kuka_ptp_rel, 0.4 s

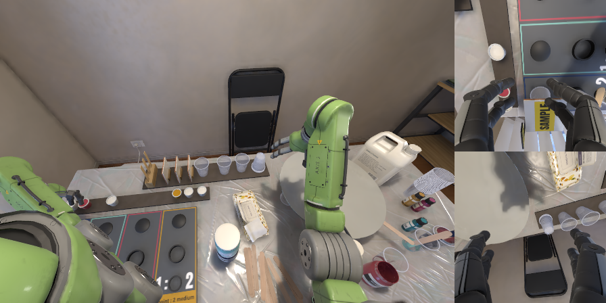R joints -3 -12 89 56 121 147 34, 553 -168 304, 34 2 -94, 0 100 1, 126, tips 18 -74 147, 18 74 147, -18 74 147, -18 -74 147. L joints 65 1 72 35 52 -137 -2, 284 631 148, 0 0 -100, -98 -20 0, 51, tips 19 34 147, 18 -34 146, -18 -34 147, -18 34 147. Torso joints 685. Base. Camera 109 17 789, 65 9 -75, 14 -99 0

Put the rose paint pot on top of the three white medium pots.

R: PTP_REL {A1 0.48, A2 -0.27, A3 0.09, A4 0.23, A5 0.32, A6 0.01, A7 -0.29}
L: PTP_REL {A1 -0.07, A2 -0.83, A3 0.83, A4 0.36, A5 0.22, A6 -0.36, A7 0.32}
L: GRIP(51.1)
SET_base({forward 0.3, left 36.4, turn_left -2.62})
